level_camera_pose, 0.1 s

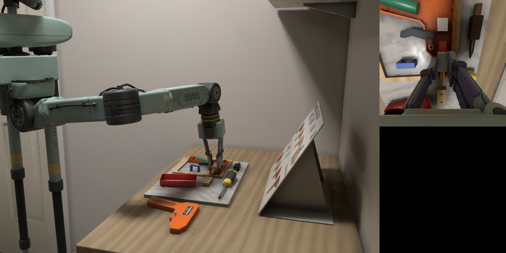R 89 395 1274, 12 99 4, 95 -10 -29, 19. Camera 449, 0 21 98, 100 0 0
R522599569512599504595490471019

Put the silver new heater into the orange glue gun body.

R522599568512599505595490471000
